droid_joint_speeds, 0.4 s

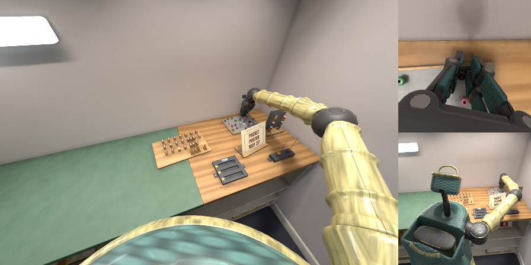R joints 93 24 67 52 98 52 -160, 1086 -221 42, 40 7 -91, 16 -99 0, 15. Torso joints 664. Base. Camera 133 11 668, 73 10 -68, 14 -99 0

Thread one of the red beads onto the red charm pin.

[0.14, 0.03, 0.03, 0.07, 0.03, 0.13, 0.00, 0.88, 0.000, 0.000, 0.000, 0.000]
